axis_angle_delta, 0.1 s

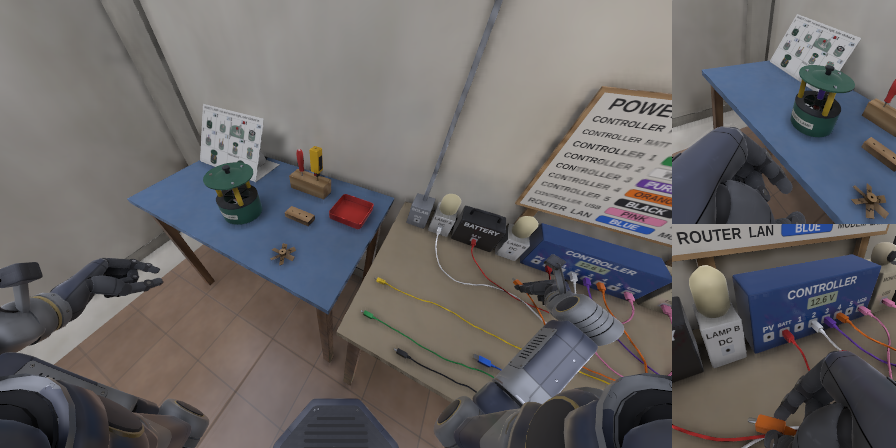R 428 -534 91, 54 15 -83, 26 -96 -1, 2, tips 16 35 124, 16 59 125, 6 45 64, -10 41 57, -22 42 52. L 360 381 261, 45 -56 -69, -78 -62 0, 9, tips 16 -30 124, 16 -64 126, 7 -43 74, -10 -40 66, -22 -39 60. Base. Head 0 46. Camera 112 0 672, 70 0 -72, 0 -100 0

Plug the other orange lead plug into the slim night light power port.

right position: 2.4 -1.0 0.4; rotation: 0.00 0.00 -1.00 9.5; gripper: 0.0; thumb: 0.0 0.8 -0.2; index: 0.1 -0.7 -0.2; middle: 0.0 0.0 0.0; ring: 0.0 0.0 0.0; little: 0.1 -0.1 0.0
left position: 0.0 0.0 0.0; gripper: 0.9; thumb: 0.0 0.0 0.0; index: 0.1 0.0 0.0; middle: 0.0 -0.1 -0.1; ring: 0.0 0.0 0.0; little: 0.0 0.0 -0.1
base: 0.0 0.0 0.0
